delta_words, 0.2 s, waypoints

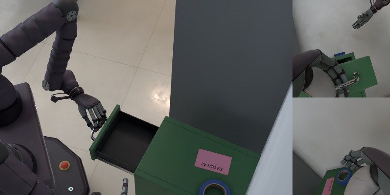R -20 1425 581, 42 38 82, 89 3 -46, 114, tips 15 -24 137, 21 109 141, 4 109 141, -13 110 136, -28 111 118. L -231 1729 976, 31 65 -70, -67 67 33, 2, tips 15 -36 139, 22 -56 140, 5 -49 140, -13 -48 136, -28 -59 121. Camera 2281, -1 84 55, 100 1 0

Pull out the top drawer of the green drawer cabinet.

R right 0 tipaway 0 L left 38 up 1 away 19 tipleft 1 close 2t503472488i498515493m500507496r500500500l500503499
